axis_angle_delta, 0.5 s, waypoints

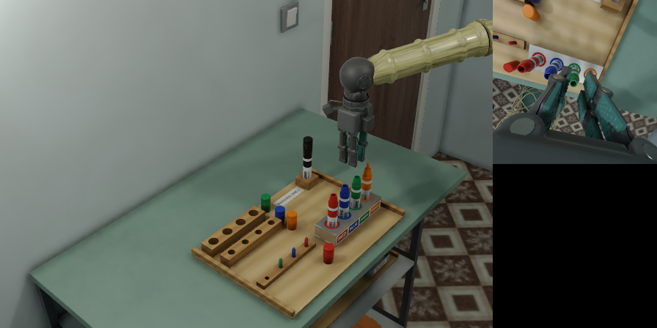R 715 -228 212, 0 0 -100, -5 -100 0, 22. Camera 42 979 1105, 54 -63 -56, -77 -64 -3

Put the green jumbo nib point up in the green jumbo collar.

position: 2.1 18.7 -5.3; rotation: -0.64 0.64 -0.42 0.2; gripper: 2.2
